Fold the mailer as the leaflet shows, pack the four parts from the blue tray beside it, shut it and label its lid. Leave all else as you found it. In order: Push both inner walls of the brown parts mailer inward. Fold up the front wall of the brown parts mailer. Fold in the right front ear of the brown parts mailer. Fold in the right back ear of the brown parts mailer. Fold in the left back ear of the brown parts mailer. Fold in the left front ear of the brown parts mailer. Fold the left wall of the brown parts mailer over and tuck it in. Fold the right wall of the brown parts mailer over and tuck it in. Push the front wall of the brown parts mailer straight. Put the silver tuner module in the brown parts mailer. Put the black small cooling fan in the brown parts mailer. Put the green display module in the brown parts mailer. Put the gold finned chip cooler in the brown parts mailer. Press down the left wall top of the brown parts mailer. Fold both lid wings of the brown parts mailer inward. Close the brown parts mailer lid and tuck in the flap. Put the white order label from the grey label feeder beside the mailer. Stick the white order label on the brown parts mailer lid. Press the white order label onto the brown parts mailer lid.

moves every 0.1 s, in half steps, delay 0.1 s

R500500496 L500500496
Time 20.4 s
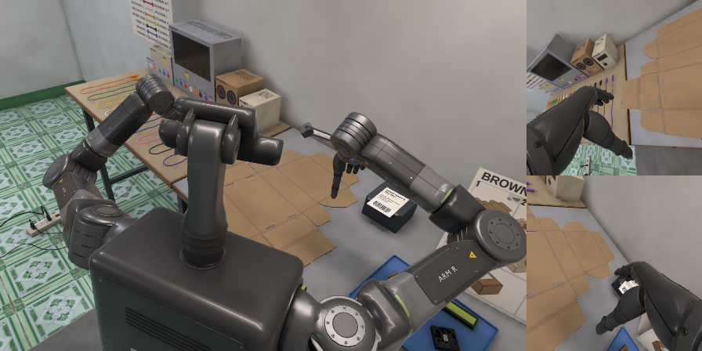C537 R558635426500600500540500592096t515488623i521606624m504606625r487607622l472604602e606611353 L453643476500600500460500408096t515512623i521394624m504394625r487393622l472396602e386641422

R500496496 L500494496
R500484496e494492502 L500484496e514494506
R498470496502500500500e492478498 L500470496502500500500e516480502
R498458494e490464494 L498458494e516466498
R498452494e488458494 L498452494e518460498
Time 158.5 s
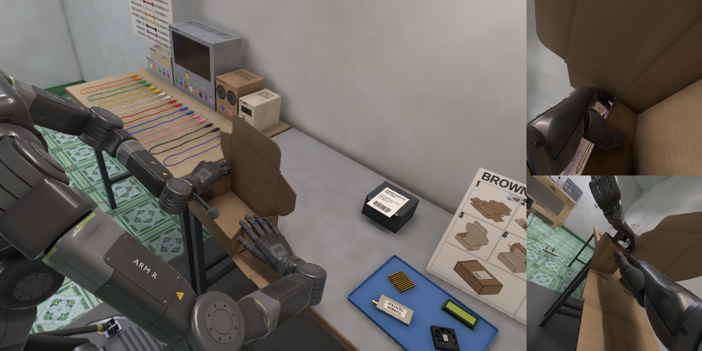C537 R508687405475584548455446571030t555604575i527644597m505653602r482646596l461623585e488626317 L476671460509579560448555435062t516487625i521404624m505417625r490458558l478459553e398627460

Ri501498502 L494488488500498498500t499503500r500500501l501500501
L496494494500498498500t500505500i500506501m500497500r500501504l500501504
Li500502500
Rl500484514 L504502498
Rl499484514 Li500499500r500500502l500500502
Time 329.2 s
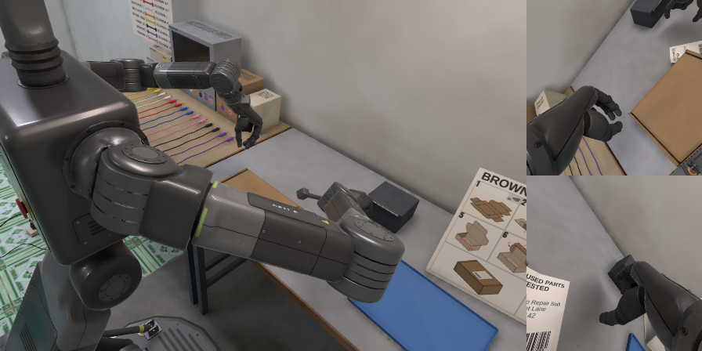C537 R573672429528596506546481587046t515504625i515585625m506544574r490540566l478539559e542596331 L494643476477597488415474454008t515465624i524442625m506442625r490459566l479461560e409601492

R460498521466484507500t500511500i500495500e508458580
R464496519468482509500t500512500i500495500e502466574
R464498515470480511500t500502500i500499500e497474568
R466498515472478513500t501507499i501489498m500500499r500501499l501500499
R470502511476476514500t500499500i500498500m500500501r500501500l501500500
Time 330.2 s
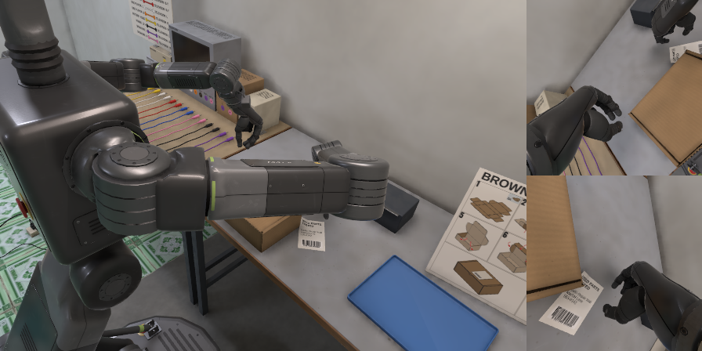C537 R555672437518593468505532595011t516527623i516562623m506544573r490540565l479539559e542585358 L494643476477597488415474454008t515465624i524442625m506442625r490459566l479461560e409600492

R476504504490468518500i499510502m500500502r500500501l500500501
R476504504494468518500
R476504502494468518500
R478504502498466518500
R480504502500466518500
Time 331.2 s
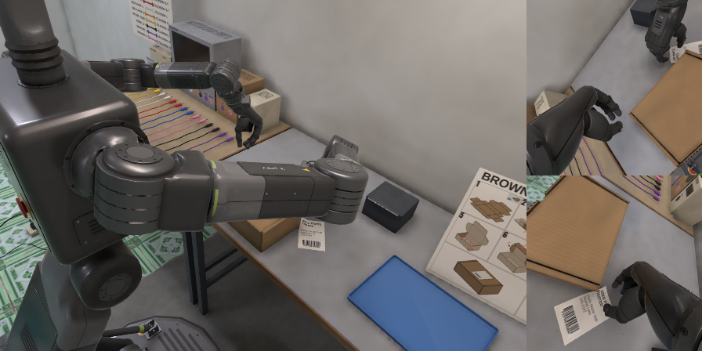C537 R543674440506595470443528577022t515521624i515572625m506544574r490540566l479539560e536596366 L494643476477597488415474454008t515465624i524442625m506442625r490459566l479461560e409600492

hold
hold
hold
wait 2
R502496494
hold
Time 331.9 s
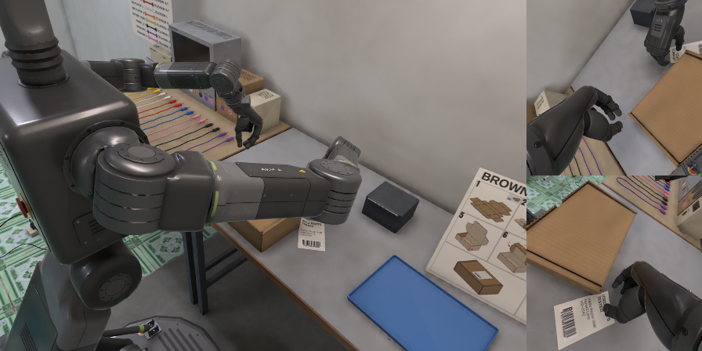C537 R542675440505595471437526573022t515521624i515572625m506544574r490540566l479539560e536597367 L494643476477597488415474454008t515465624i524442625m506442625r490459566l479461560e410600492

hold
hold
R494510494e492502520
R492522494
R492524494
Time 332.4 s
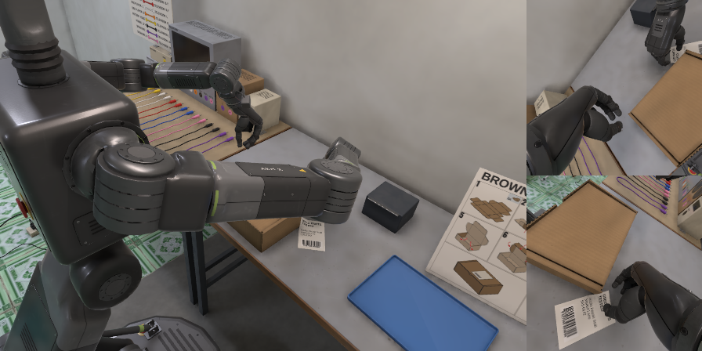C537 R542676439505595470437526573022t515521624i515572625m506544574r490540566l479539560e536597367 L494643476477597488415474454008t515465624i524442625m506442625r490459566l479461560e410600492

R496520492
R500516492
R500514492
R500508494
hold
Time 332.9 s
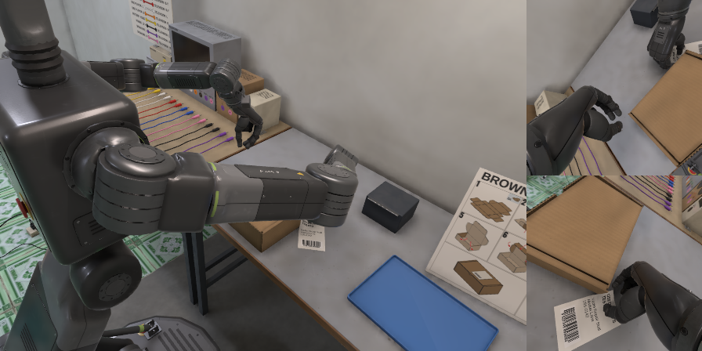C537 R542681439505595471437526573022t515521624i515572625m506544574r490540566l479539560e535599368 L495643476477597488415474454008t515465624i524442625m506442625r490459566l479461560e410601492

hold
hold
hold
Ri500501500
R496500496
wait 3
R500500492
R500500490
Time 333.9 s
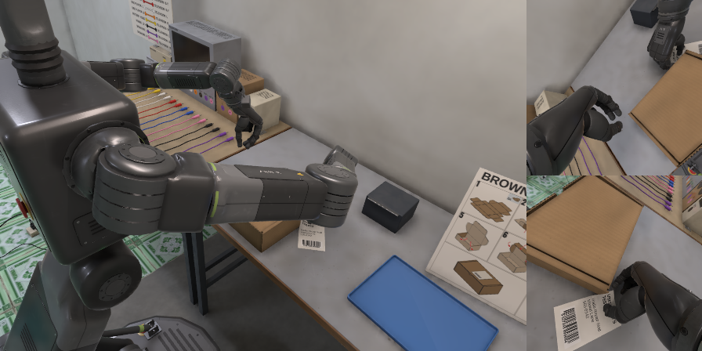C537 R542681439505595471437526573022t515521624i515572625m506544574r490540566l479539560e535600368 L494643476477597488415474454008t515465624i524442625m506442625r490459566l479461560e410601492

R502502488i499502500
R504502488
R506502486
R506502486
R508502486i500498500
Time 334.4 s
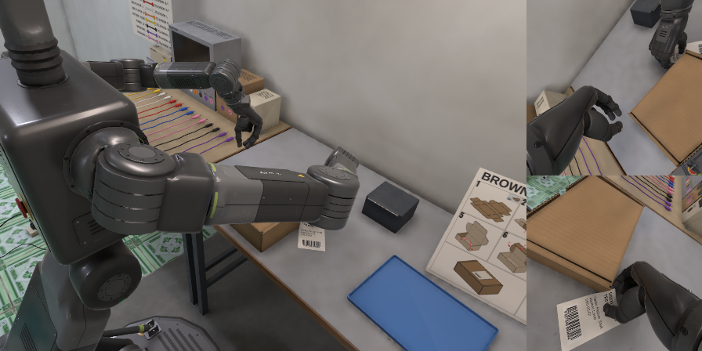C537 R542681437505596471436525573023t515521624i514574625m506544574r490540566l479539560e535600366 L494643476477597488415474454008t515465624i524442625m506442625r490459566l479461560e410601492

R506502488i500498501
R504502490
Ri501498500
hold
Ri501497500
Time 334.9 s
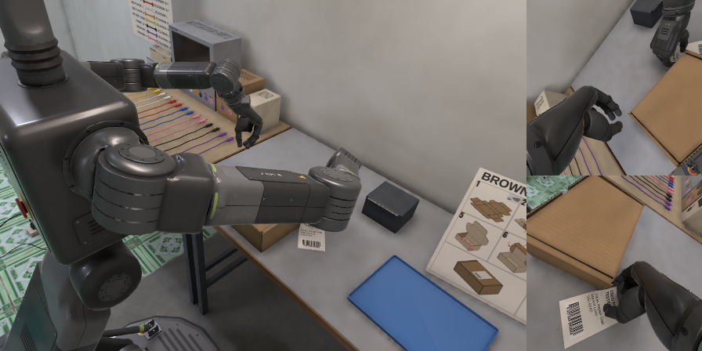C537 R543681436505596471437525573023t515521624i515573626m506543574r490540566l479539560e536600365 L494643476477597488415474454008t515465624i524442625m506442625r490459566l479461560e410601492

R500502494
R502500492498494498500
R506500490496486498500
R508500492496482498500
R508498492496482496500i499499499
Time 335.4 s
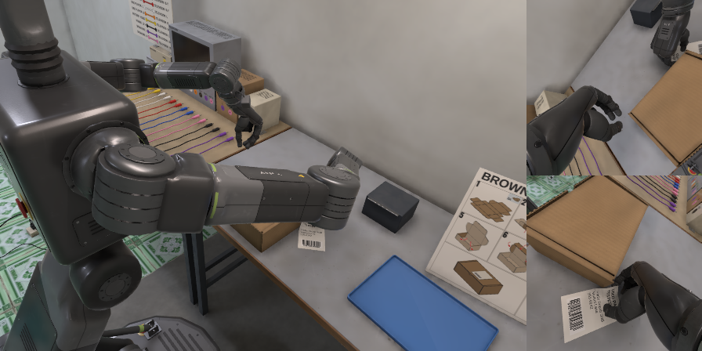C537 R544681435507595470431527568022t515521624i516572626m506543574r490540566l479539560e535600367 L494643476477597488415474454008t515465624i524442625m506442625r490459566l479461560e410601492

R508498492496484496500i499500499
R508496492496484498500
R508494492496484498500i500501500
R506494492498484498500
R502496494498490498500i500501500
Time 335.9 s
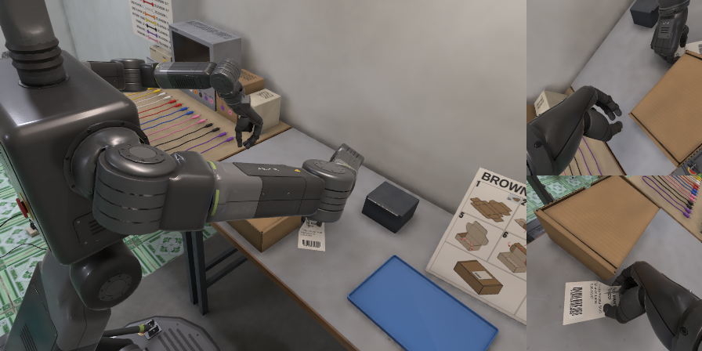C537 R547680434514594468423530556022t515521624i515572625m506544574r490540566l479539560e533599371 L495643476477597488415474454008t515465624i524442625m506442625r490459566l479461560e410601492

hold
hold
hold
R494500496t500504500i500496500
R492500498
